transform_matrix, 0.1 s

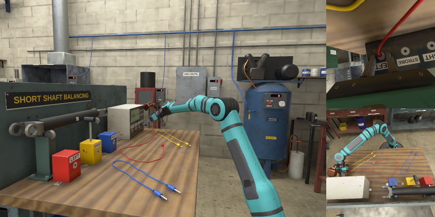R 814 -641 64, 82 1 -57, -1 100 0, 29. Base. Camera 369 779 351, 21 -97 -11, -98 -21 2
matrix: -0.569 -0.012 0.822 0.814 -0.005 1.000 0.011 -0.641 -0.822 0.002 -0.569 0.064; gripper: 0.029
base: 0.000 0.000 0.000

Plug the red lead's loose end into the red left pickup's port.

matrix: -0.569 -0.012 0.822 0.801 -0.006 1.000 0.010 -0.640 -0.823 0.001 -0.569 0.078
